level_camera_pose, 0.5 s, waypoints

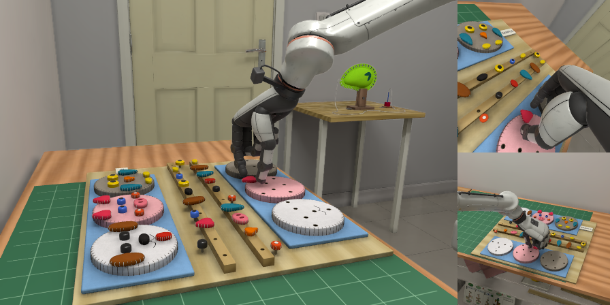R 54 266 820, -2 99 -11, -57 8 82, 22, tips 21 36 177, 22 97 178, 9 61 102, -14 58 88, -31 56 80. Base. Camera 321, 0 26 96, 100 -1 0
R513567455498599489443508582022t500500500i500500500m500500500r500500500l500500500 B500500500

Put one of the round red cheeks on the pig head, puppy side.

R513565455498599489443508582022i499499500m500500503r500500505l500500503
